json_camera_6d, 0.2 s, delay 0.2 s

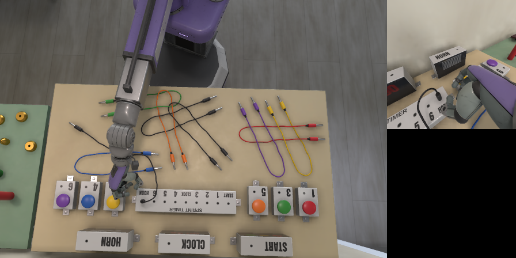R -204 214 998, 47 58 66, -78 62 0, 7, tips 18 29 104, 18 66 105, 7 36 87, -8 31 78, -18 32 70. Base. Camera 1120, 0 -23 -97
{"arm": {"position": [-0.204, 0.214, 0.998], "rotation": [0.412, 0.520, -0.748, -0.782, 0.623, 0.003], "gripper": 0.007, "thumb": [0.018, 0.029, 0.104], "index": [0.018, 0.066, 0.105], "middle": [0.007, 0.036, 0.087], "ring": [-0.008, 0.031, 0.078], "little": [-0.018, 0.032, 0.070]}, "base": [0.000, 0.000, 0.000]}

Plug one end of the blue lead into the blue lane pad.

{"arm": {"position": [-0.179, 0.133, 0.975], "rotation": [0.685, 0.321, -0.654, -0.520, 0.844, -0.130], "gripper": 0.007, "thumb": [0.018, 0.029, 0.104], "index": [0.018, 0.067, 0.104], "middle": [0.007, 0.037, 0.087], "ring": [-0.008, 0.031, 0.078], "little": [-0.018, 0.033, 0.071]}, "base": [0.000, 0.000, 0.000]}
